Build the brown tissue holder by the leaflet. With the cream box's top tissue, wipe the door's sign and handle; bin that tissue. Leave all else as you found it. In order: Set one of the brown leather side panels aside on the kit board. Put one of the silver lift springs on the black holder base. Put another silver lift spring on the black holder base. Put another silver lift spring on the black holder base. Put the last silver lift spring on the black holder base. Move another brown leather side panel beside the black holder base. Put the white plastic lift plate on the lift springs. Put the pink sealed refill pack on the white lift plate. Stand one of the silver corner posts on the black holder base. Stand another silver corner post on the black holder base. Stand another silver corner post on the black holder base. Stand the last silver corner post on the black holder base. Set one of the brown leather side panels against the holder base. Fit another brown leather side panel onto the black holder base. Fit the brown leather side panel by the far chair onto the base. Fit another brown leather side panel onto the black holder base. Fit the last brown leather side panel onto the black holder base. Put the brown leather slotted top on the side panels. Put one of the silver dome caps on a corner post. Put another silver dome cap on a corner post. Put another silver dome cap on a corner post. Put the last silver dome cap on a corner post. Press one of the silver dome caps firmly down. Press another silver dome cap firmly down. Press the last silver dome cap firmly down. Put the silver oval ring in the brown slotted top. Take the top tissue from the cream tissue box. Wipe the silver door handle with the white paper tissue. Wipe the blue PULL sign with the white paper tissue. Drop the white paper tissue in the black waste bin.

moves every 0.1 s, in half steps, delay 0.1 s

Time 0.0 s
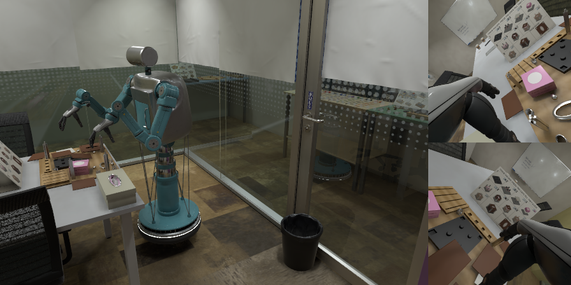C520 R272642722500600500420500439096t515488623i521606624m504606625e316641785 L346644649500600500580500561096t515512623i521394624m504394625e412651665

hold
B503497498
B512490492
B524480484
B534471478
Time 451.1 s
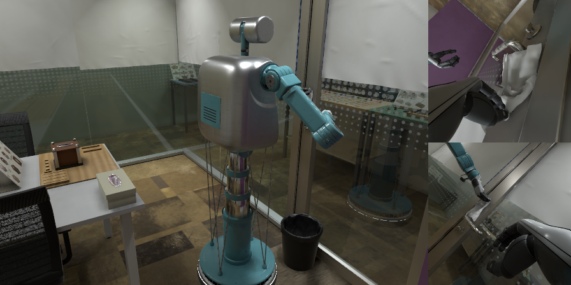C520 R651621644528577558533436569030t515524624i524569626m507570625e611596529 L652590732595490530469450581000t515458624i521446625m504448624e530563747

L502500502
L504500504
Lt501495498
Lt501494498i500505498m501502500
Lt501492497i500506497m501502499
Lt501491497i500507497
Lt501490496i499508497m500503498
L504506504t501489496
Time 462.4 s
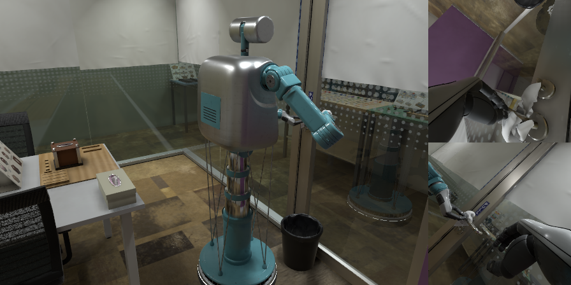C520 R651621644528577558533436569030t515524624i524569626m507570625e611596529 L641632718595490530469450581000t514458624i521448626m504450625e520601730

L531500452
L533502448
L533502448
L533500448
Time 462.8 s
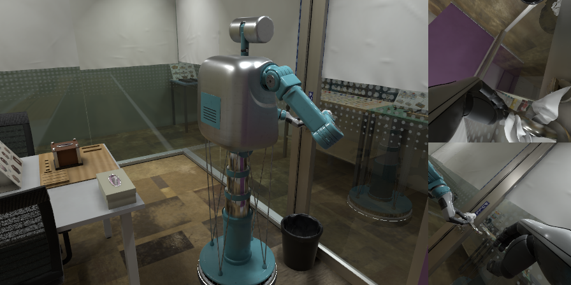C520 R651621644528577558533436569030t515524624i524569626m507570625e611596529 L647632707595489530468450581000t514458624i521448625m504450625e528601728

L533500450
L528500456
L510500491
L488502529
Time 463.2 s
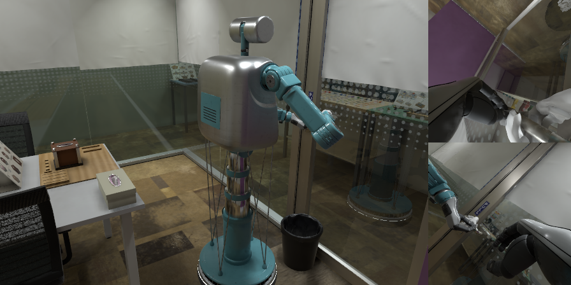C520 R651622644528577558534436569030t515524624i524569626m507570625e611597529 L651632699595489530469451581000t514458624i521448626m504450625e534601725

L473502556t502488496i499508497
L471500560t503487495i499509496
L473500558
L473502556
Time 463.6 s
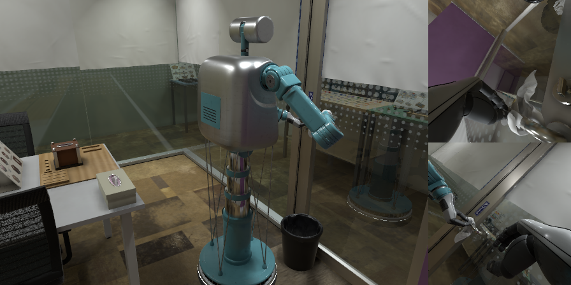C520 R651621644528577558533436569030t515524624i524569626m507570625e611596529 L646631708595490530469451581000t514457624i521448625m504450625e528601728

L471502558
L475502549
L497502512
L519500475
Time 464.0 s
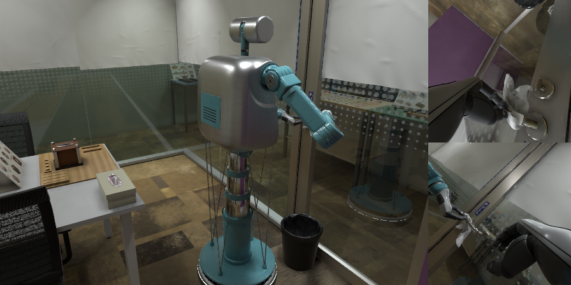C520 R651621644528577558533436569030t515524624i524569626m507570625e611596529 L641632718595490530469450581000t514457624i521448625m504450625e520601730

L531500452
L533502448
L533502448
L533500448
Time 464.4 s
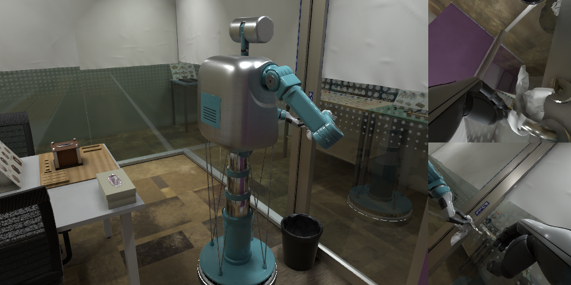C520 R651621644528577558533436569030t515524624i524569626m507570625e611596529 L646632708595489530468450581000t514458624i521448625m504450625e526601728

L533500448
L530502456
L510502491
L488500531
